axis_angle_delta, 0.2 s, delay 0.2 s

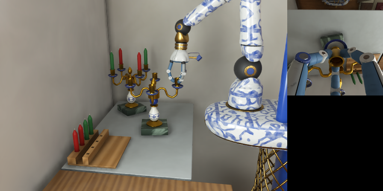R 362 -79 1068, 8 9 -99, 47 87 11, 20, tips 0 -15 145, 15 11 145, -16 10 146. Base. Camera 258 1178 1395, 21 -93 -30, -98 -21 -3

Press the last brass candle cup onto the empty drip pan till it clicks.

position: -0.1 0.1 -1.0; rotation: -0.61 0.78 -0.16 0.2; gripper: 4.3; thumb: 0.0 3.8 -3.1; index: -4.4 -2.8 -4.9; middle: 4.6 -2.7 -5.1
base: 0.0 0.0 0.0
